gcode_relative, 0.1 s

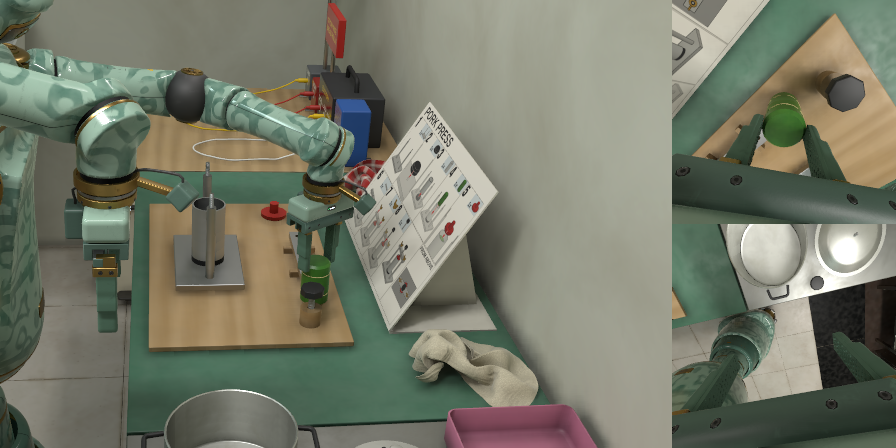R 279 -368 298, 0 0 -100, 0 -100 0, 110. L 602 74 93, 0 0 -100, -83 -56 0, 48. Base. Camera 329 -1328 875, 19 88 -45, 98 -17 8

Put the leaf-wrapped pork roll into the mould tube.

T2 G91 G1 X-0.2 Y0.1 Z-0.5 A0.0 B0.0 C0.0 S46.6
